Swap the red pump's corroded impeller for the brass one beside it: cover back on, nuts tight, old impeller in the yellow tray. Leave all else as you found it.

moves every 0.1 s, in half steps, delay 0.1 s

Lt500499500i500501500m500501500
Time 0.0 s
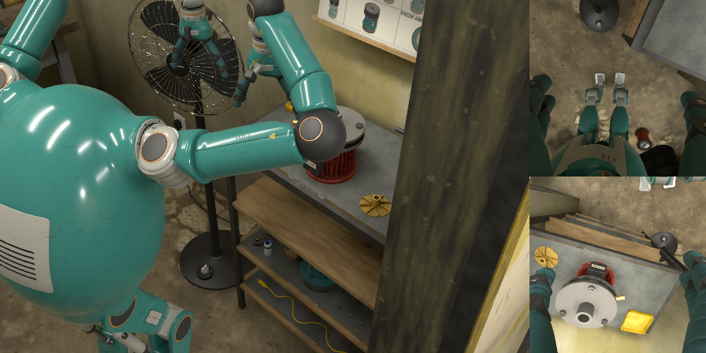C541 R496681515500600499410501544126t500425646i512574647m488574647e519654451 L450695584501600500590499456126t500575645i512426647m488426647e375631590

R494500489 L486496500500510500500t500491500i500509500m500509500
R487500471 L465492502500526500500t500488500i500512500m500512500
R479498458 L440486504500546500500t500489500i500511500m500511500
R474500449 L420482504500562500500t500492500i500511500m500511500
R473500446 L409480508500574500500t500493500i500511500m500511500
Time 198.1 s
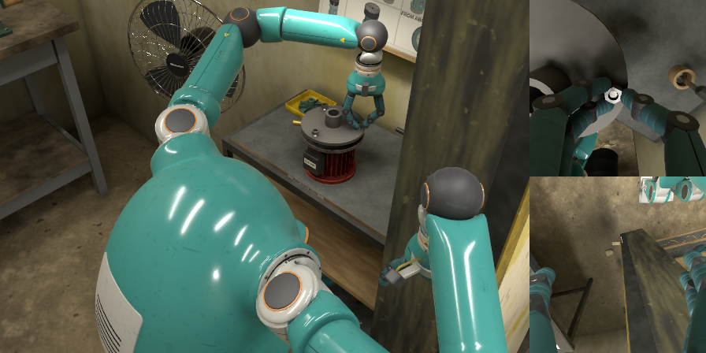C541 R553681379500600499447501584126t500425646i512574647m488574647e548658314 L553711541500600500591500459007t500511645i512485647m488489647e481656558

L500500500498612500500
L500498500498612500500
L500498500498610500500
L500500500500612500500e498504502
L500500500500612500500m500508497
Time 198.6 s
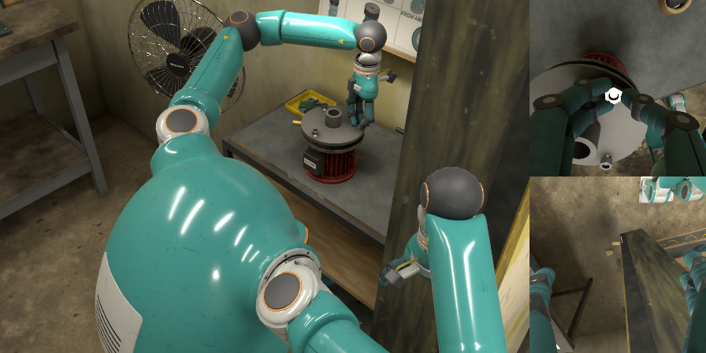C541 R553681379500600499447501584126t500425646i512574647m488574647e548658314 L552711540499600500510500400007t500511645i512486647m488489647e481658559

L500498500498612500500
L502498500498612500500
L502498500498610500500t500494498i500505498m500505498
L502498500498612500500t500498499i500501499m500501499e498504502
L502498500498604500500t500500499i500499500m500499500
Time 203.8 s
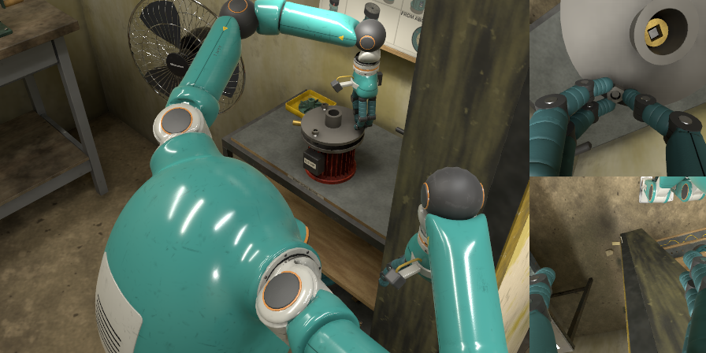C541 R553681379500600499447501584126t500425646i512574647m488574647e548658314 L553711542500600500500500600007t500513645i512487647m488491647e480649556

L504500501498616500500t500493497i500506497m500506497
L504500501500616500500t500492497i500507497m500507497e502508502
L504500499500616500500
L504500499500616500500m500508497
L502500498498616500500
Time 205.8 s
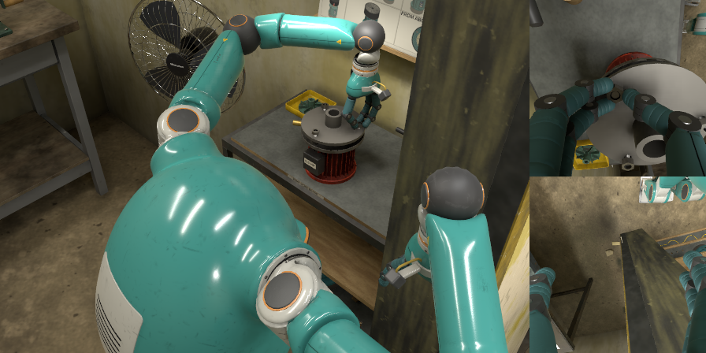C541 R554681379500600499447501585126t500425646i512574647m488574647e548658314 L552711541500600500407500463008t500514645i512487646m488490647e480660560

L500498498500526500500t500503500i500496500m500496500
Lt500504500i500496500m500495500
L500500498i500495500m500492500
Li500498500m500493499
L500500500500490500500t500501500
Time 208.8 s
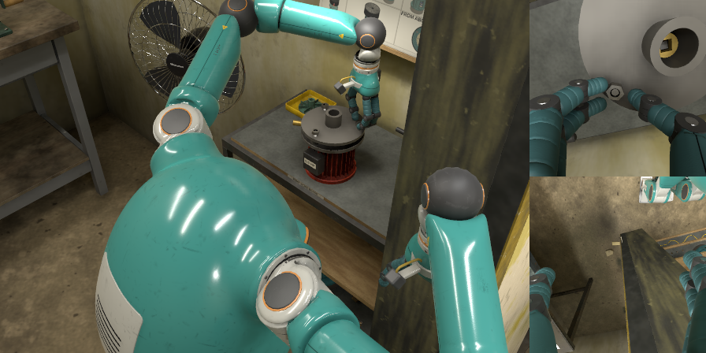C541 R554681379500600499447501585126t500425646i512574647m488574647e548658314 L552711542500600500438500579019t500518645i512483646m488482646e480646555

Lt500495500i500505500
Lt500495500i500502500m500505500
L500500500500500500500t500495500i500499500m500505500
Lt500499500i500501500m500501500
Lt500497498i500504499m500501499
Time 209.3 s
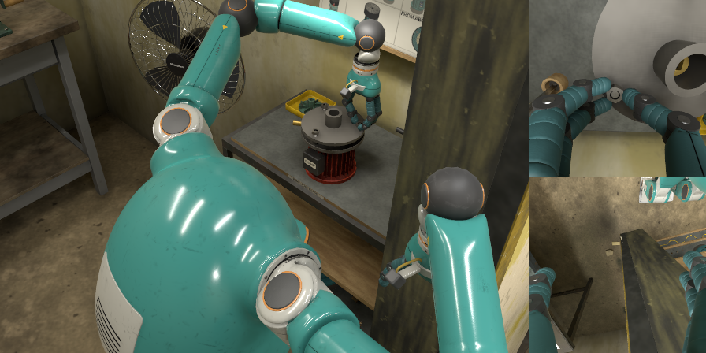C541 R554681379500600499447501584126t500425646i512574647m488574647e548658314 L552711542500600500430500572010t500513646i512485647m488487647e479646555

Lt500494497i500508498m500504498
L500500500500508500500t500491496i500508497m500506497e500496498
L502500500500548500500
L504500501498592500500t500494498i500505498m500503499
L504500501498612500500
L504500501500616500500e502506502
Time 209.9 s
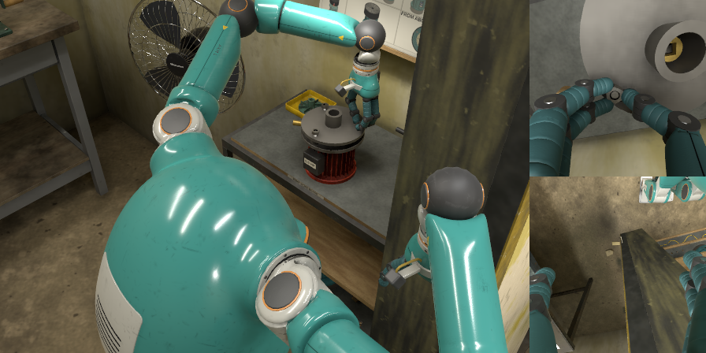C541 R553681379500600499447501584126t500425646i512574647m488574647e548658314 L552711542500600500470500595008t500513645i512487646m488488646e480648556

L504500501500616500500t500493497i500506498m500504499
L504500499498616500500t500492497i500507498
L504500499498616500500i500508497m500505498
L502500498500616500500
L503500496500616500500
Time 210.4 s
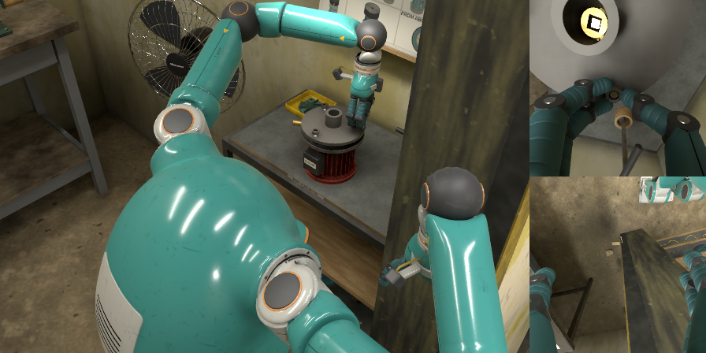C541 R553681379500600499447501585126t500425646i512574647m488574647e548658314 L553711542500600500570500571007t500511645i512486647m488488646e481651557

L503500496500616500500e504506501
L500500498498616500500
L500500498498618500500
L500500498500618500500
L500500498500616500500
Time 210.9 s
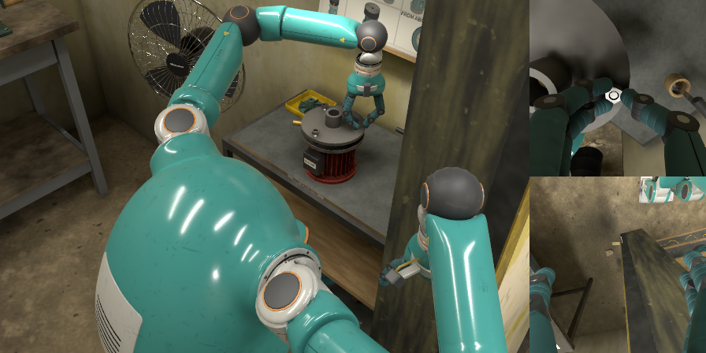C541 R553681379500600499447501584126t500425646i512574647m488574647e548658314 L553711541500600500595500470007t500511645i512487647m488488646e481654558

L498500498498616500500e502508502
L498500498498616500500
L498500500500616500500
L498500500500616500500e500506502
L500500500498616500500
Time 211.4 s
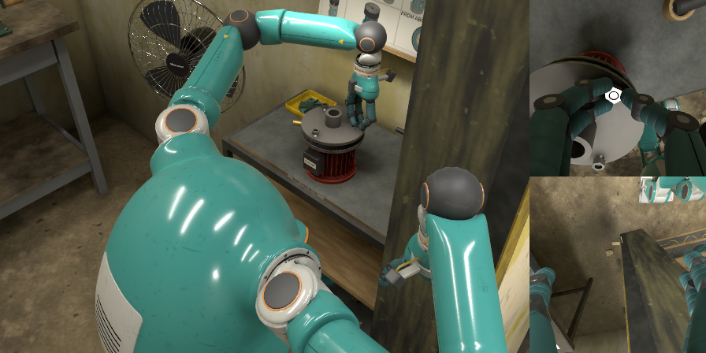C541 R553681379500600499447501584126t500425646i512574647m488574647e548658314 L553711540500600500518500402007t500511645i512487646m488488646e481657558

L500500502498616500500
L500500502498616500500
L500500502500618500500t500494498i500506498m500504499e500506502
L500500502500618500500t500498499i500502499m500501499
L500500502498608500500t500501500i500499500m500499500
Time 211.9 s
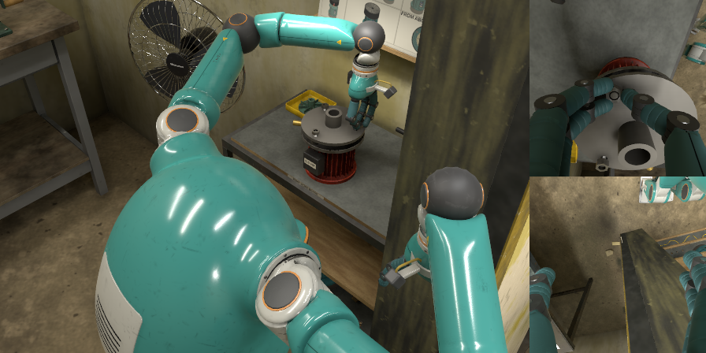C541 R553681379500600499447501584126t500425646i512574647m488574647e548658314 L552711541500600500421500439007t500512645i512487646m488488646e480660559

L502500500498566500500t500502500i500498500m500497500
L502500500500526500500t500503500i500497500m500496500
Lt500504500i500495500m500495500
Li500497500
Lm500499500
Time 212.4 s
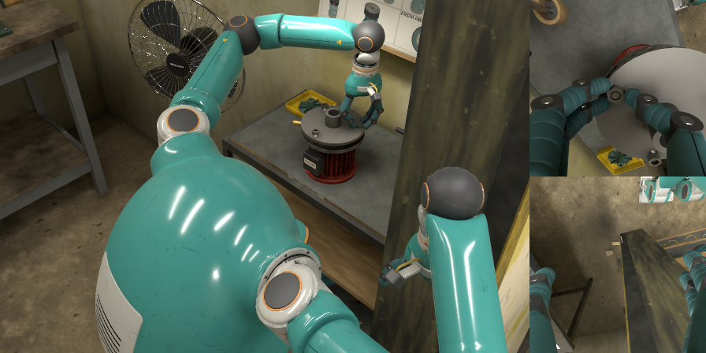C541 R554681379500600499447501585126t500425646i512574647m488574647e548658314 L552711541500600500403500476016t500516646i512483646m488483646e480661560

L500498500500490500500
L500492498500450500500m500501500
L501488496500410500500t500501500e499482496
L505488497502390500500t500502500m500500501e505480493
L509490497502384500500e510482492
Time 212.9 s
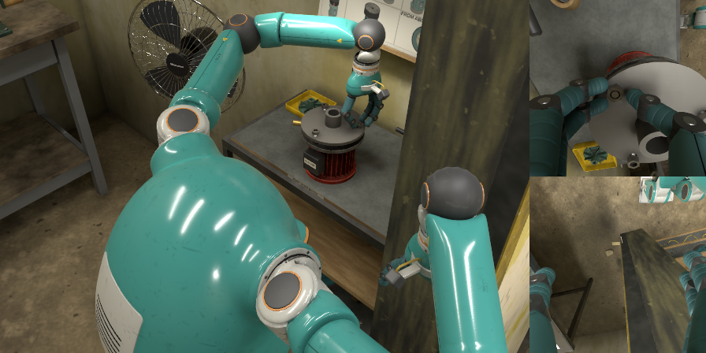C541 R554681379500600499447501584126t500425646i512574647m488574647e548658314 L552710541500600500424500436018t500518646i512482646m488483646e481658559

L509496495500384500500m500499500
L507496497502386500500
L502500500502384500500
L502500500502384498500
L504500503500384498500e499484496
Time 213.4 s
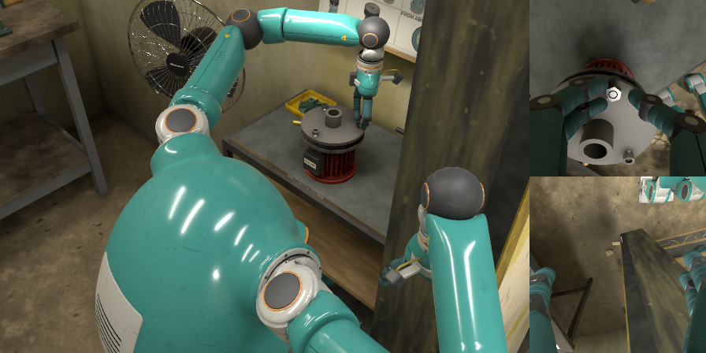C541 R554681379500600499447501584126t500425646i512574647m488574647e548658314 L554709540500600500522500402020t500519646i512482646m488482646e482655558

L504500503500386500500
L502500502502384500500
L502500502502384500500
L502500502500386500500
L502500502500386500500
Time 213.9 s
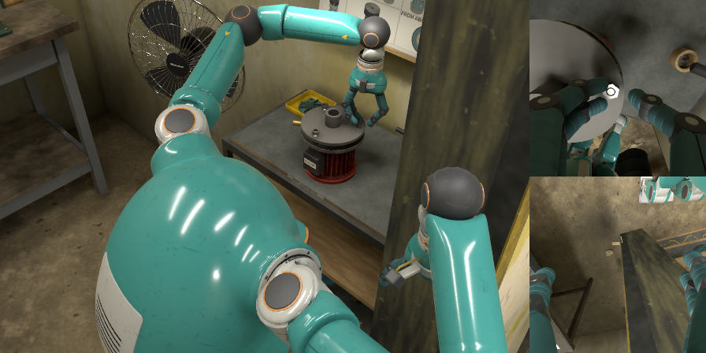C541 R554681379500600499447501585126t500425646i512574647m488574647e548658314 L555709541500600500597500474020t500519646i512482646m488482646e482652556

L499500504502386500500e497484495
L497500504502384500500
L495502503502384500500
L491508505502384500500
L491512505502384498500e490490500
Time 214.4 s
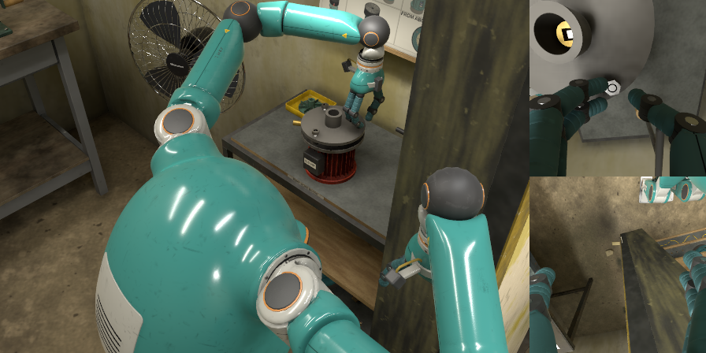C541 R554681379500600499447501585126t500425646i512574647m488574647e548659314 L554709542500600500568500573020t500519646i512482646m488482646e481649556

L495514503500394498500t500495500i500504500m500504500e494488499
L498508502500432500500i500505500
L498506500t500494500m500504500
Lt500495500i500499500m500505500
Lt500495500
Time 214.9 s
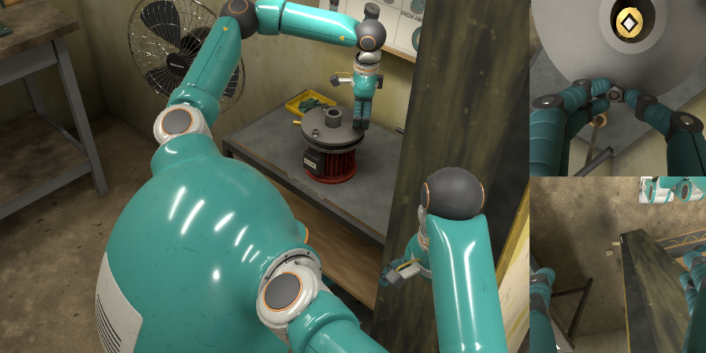C541 R554681379500600499447501585126t500425646i512574647m488574647e548659314 L553711542500600500512500599011t500514646i512485647m488485646e480648556

Lt500499500m500505500
Lm500506500
hold
Lm500507499
Lt500497499i500501500m500503499
Lt500494498i500503499m500505498
Lt500491496i500506498m500507497
L500502502500506500500t500490495i500507497m500509496
L502502500500548500500i500506498
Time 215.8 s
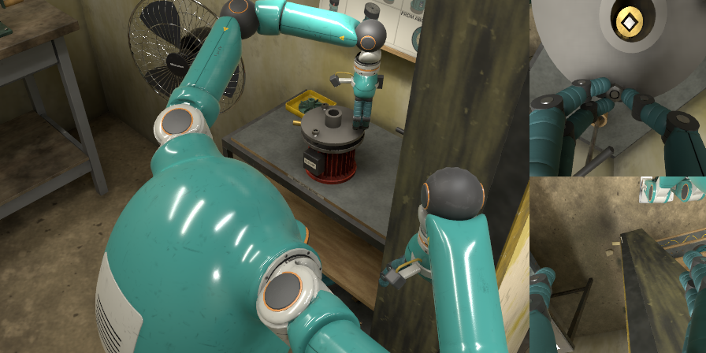C541 R554681379500600499447501584126t500425646i512574647m488574647e548659314 L553711542500600500515500599007t500512645i512485646m488490647e480648556

L502500498500592500500t500491496
L502500498500612500500t500494498i500503499m500506498
L502500498498616500500
L502500498498614502500e506510501
L502500498500616500500
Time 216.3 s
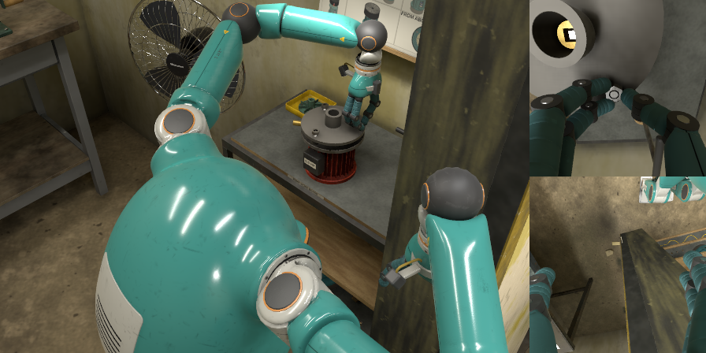C541 R554681379500600499447501584126t500425646i512574647m488574647e548658314 L553711541500600500590501543007t500512645i512485646m488490647e481652557

L500500498500616500500
L500502498498616500500i500504499m500508497e499510504
L500502498498616500500t500493497
L498502498500616500500t500492497i500505499
L498502500500618500500m500508497
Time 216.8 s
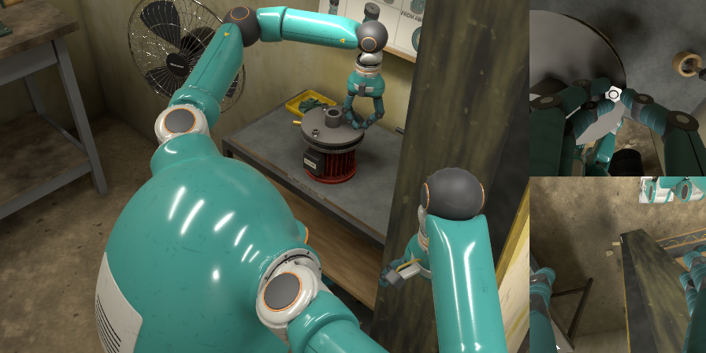C541 R553681379500600499447501585126t500425646i512574647m488574647e548658314 L553711540500600500580500440006t500511645i512485646m488490647e481655558

L500502500498616500500e495506503
L500502500498616500500i500505498
L500502500498614500500
L500502502498616500500
L500502502498616500500
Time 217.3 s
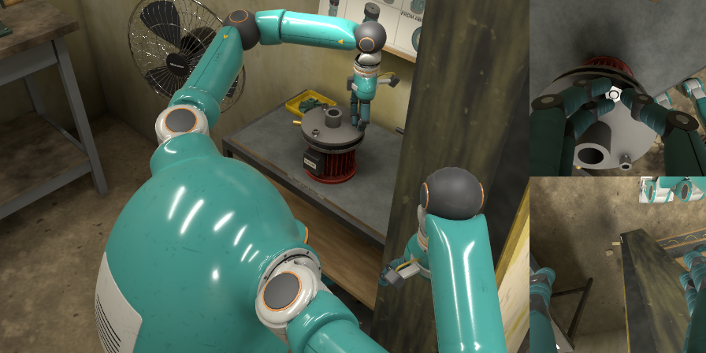C541 R553681379500600499446501584126t500425646i512574647m488574647e548658314 L552711540500600500485500401006t500511645i512486646m488490647e481657559

L500502502498616500500e500506502
L500502500498616500500t500493497i500503499m500506498
L502502500498618498500t500498499i500501500m500502499
L502502500498610500500t500501500i500499500m500499500
L502502500500568500500t500502500i500498500m500497500
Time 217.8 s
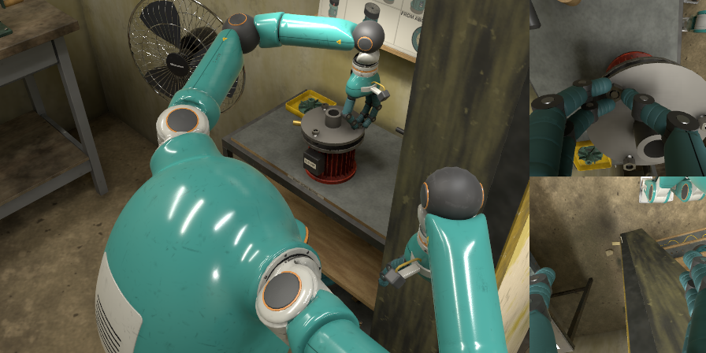C541 R553681379500600499447501584126t500425646i512574647m488574647e548658314 L552711541500600500406500466008t500513646i512485646m488490647e480660559

L502502498500524500500t500503500i500496500m500496500
Lt500504500i500495500m500495500
Lt500506500i500495500m500491500
Lt500507500i500498500
L500500498500492500500t500506500i500501500m500493500
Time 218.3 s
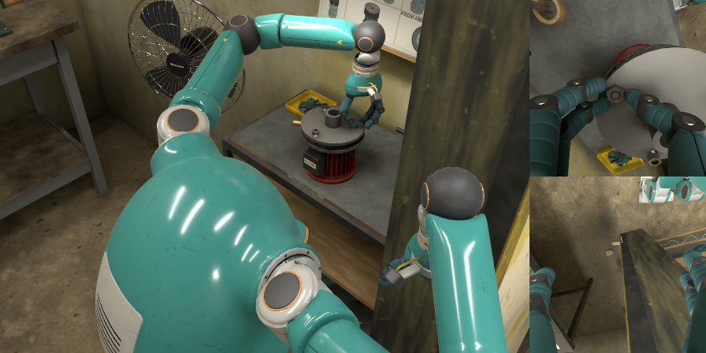C541 R554681379500600499447501585126t500425646i512574647m488574647e548658314 L552712541500600500403500476020t500518645i512480646m488483646e481660559

L500494498500452500500t500504500m500495500e498488498
L502488498500408500500t500500499i500499500m500498500
L507486497502386498500t500495499i500501500m500504500
L509490495502384500500t500491498i500503499m500508499
L507494497500384500500t500501500i500500501m500499500e507486493
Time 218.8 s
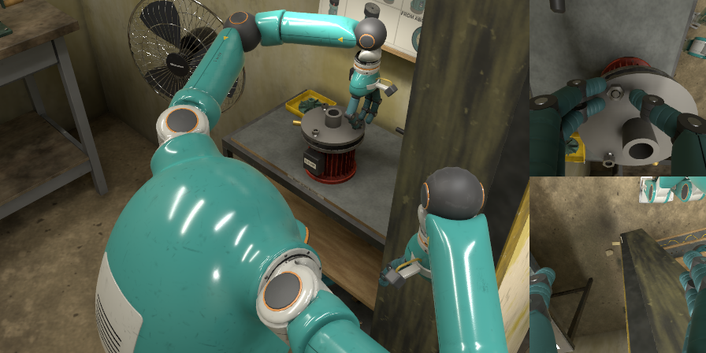C541 R554681379500600499447501585126t500425646i512574647m488574647e548658314 L553709540500600500449500414018t500517644i512482646m488482646e481658558

L504498499502384500500t500499500i500503500m500501500
L504500501502382500500t500503502i500500501m500498501
L504502501502382500500t500501501e501490496
L504498501502384498500
L502500500502384498500
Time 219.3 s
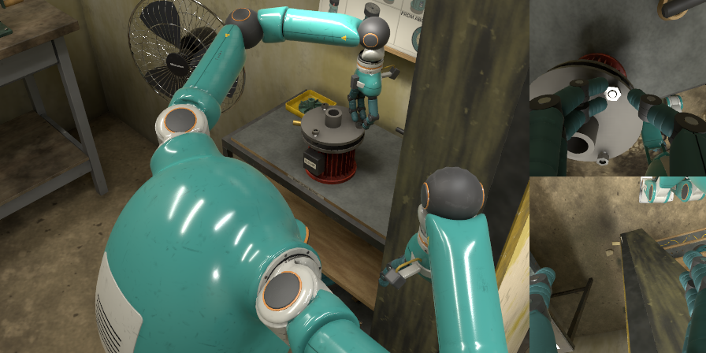C541 R554681379500600499447501584126t500425646i512574647m488574647e548658314 L554709540500600500553500415020t500519645i512482647m488481647e482654557

L502502502500384500500e499486496
L501500504500384500500
L501498504502382500500
L499500504502384500500
L500500502502384500500
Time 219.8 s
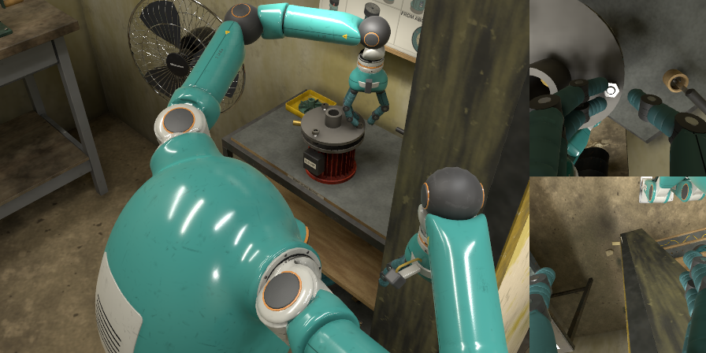C541 R554681379500600499447501585126t500425646i512574647m488574647e548658314 L554709541500600500600500508020t500519645i512482647m488481647e482651556

L500500502502384500500e495482495
L500500502502382498500
L497500504500384498500
L497500504500384500500
L496502501500382500500
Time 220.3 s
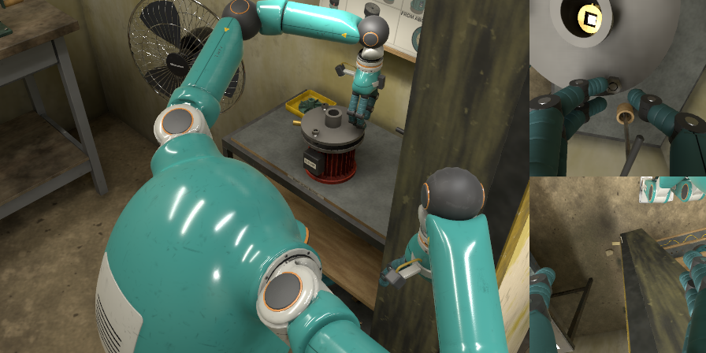C541 R554681379500600499447501585126t500425646i512574647m488574647e548659314 L554709542500600500538500592020t500519645i512482647m488481647e481648555

L494504501502384500500e494484497
L489506502502384500500
L492510501500384500500
L494516499500392500500t500496500i500505500m500505500
L498510500500432500500t500495500m500506500
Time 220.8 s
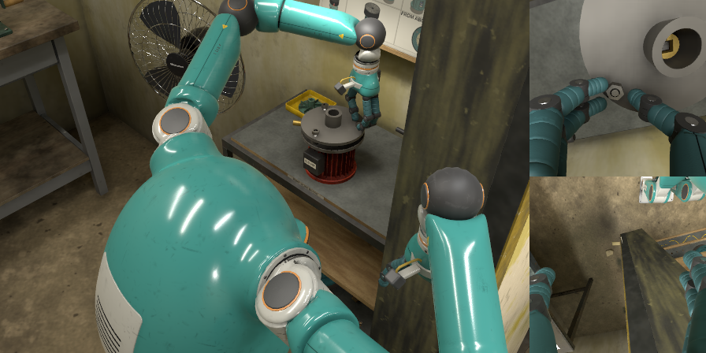C541 R553681379500600499447501584126t500425646i512574647m488574647e548658314 L552711542500600500437500578019t500518645i512483647m488482647e479645555

L500502500500476500500t500495500i500505500m500506500
Lt500495500i500505500m500500499
Lt500495500i500500499m500500499
Lt500498499i500503499m500505498
L500502500t500495497i500506497m500507498
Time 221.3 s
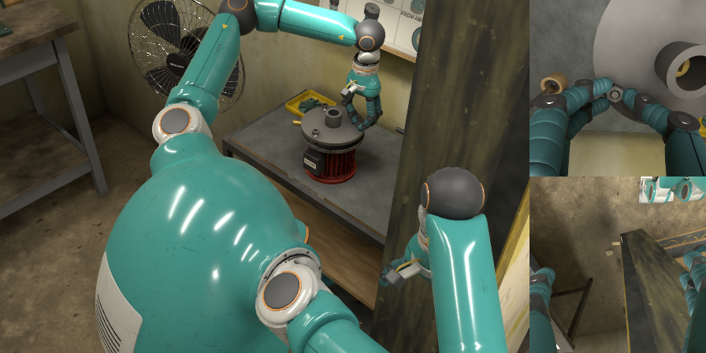C541 R553681379500600499447501584126t500425646i512574647m488574647e548658314 L552711542500600500429500571010t500513646i512486647m488485647e479645555

Lt500497498i500506498m500506499
L500500500500508500500t500496498i500506498
L502500500500546500500e500498498
L502500502500586500500t500495498
L504500503500604500500
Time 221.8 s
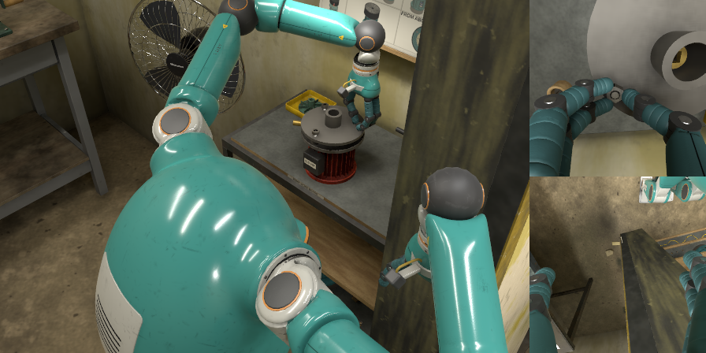C541 R554681379500600499447501585126t500425646i512574647m488574647e548658314 L552712542500600500457500590008t500513645i512487646m488488646e480645555

L504500501498608500500
L504502501498610500500t500494498i500506498m500504499
L504502501500610500500i500507498
L502500498500610500500t500493497m500505498e504504501
L502500498500610500500i500508497
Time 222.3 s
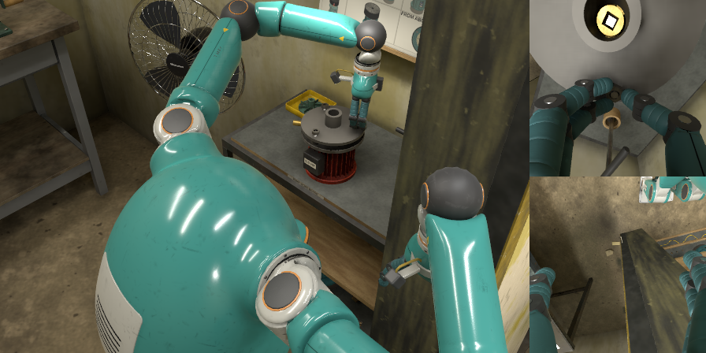C541 R554681379500600499447501584126t500425646i512574647m488574647e548658314 L553712542500600500554500584007t500512645i512487647m488488646e480649556

L502502498500608500500t500493497
L502502498498608500500
L502500498498610502500
L503500496500610500500
L503502496500608500500e502504500
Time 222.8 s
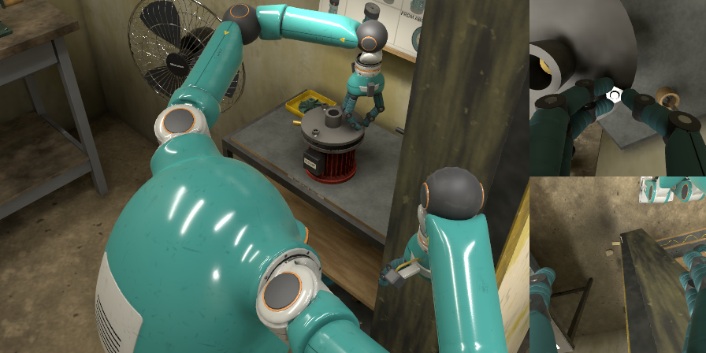C541 R554681379500600499447501584126t500425646i512574647m488574647e548658314 L553712541500600500600500498007t500512645i512487646m488488646e481653557

L500502498498610500500
L500500498498610500500
L500502498498610500500
L500502498498610500500
L498502498498610500500e500506502
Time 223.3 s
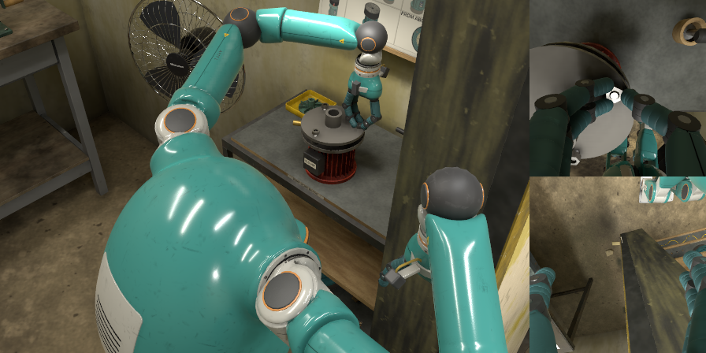C541 R553681379500600499447501584126t500425646i512574647m488574647e548658314 L553712541500600500550500413006t500512645i512488646m488488646e481656558

L498502498498610500500
L498502498498608500500
L498502500500610500500
L498502500500610500500
L500502500498610500500e497508504
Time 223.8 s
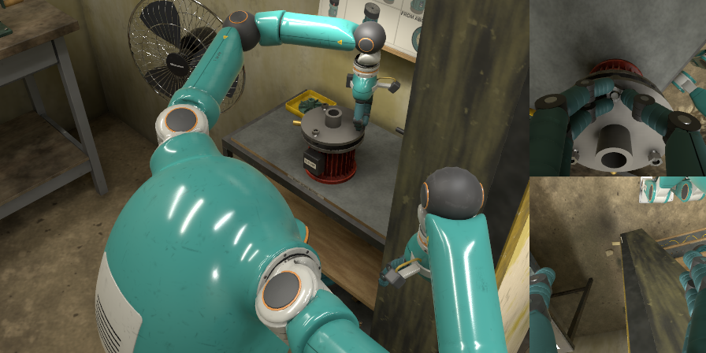C541 R553681379500600499447501584126t500425646i512574647m488574647e548658314 L552712541500600501451501413006t500512645i512488646m488488646e480658559

L500502502498610500500t500495498i500505498
L500502502498610500500t500498500i500502500m500501500
L500502500500602502500t500501500i500499500m500498500
L500502498500566502500t500501500i500499500m500496501e502498498
L500504498t500502499i500498499m500495500
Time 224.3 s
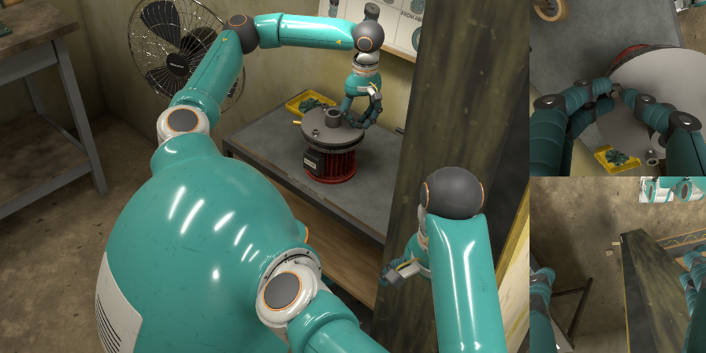C541 R554681379500600499447501585126t500425646i512574647m488574647e548658314 L552711541500600500402500483010t500514645i512486647m488487646e480660559

L500502500500504500500t500503499i500497499m500496500
L500502500i500497500m500496500
L500498500t500502500i500497500
L500476500m500497501
L500456500500492500500t500502501i500498501m500497501
